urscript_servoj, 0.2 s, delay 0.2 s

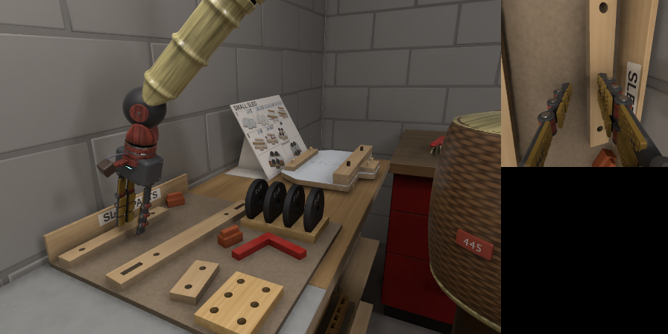R joints 28 56 26 52 -13 29 121, 740 -417 57, 20 -23 -95, 62 -72 31, 38. Torso joints 424. Base. Camera 707 321 390, -32 -90 -29, -94 34 -3
servoj([0.4972, 0.9800, 0.4586, 0.9119, -0.2230, 0.5015, 2.1105])
rq_move(181)
set_torso([0.424])
set_base([0.000, 0.000, 0.0000])

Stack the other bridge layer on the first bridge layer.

servoj([0.5582, 1.0511, 0.3828, 0.8404, -0.1263, 0.6331, 1.9789])
rq_move(162)
set_base([0.000, 0.000, 0.0001])
